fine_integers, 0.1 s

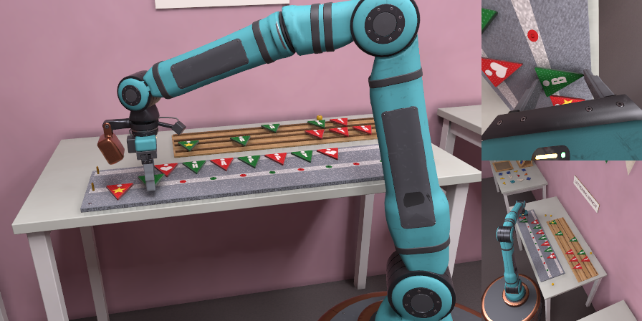R 471 515 44, 0 0 -100, -98 22 0, 82. Camera -554 694 499, 86 -36 -38, -39 -92 -3
47080,51502,4411,19591,-24524,0,8185

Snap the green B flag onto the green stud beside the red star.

47110,51559,2984,19584,-24529,5,7197
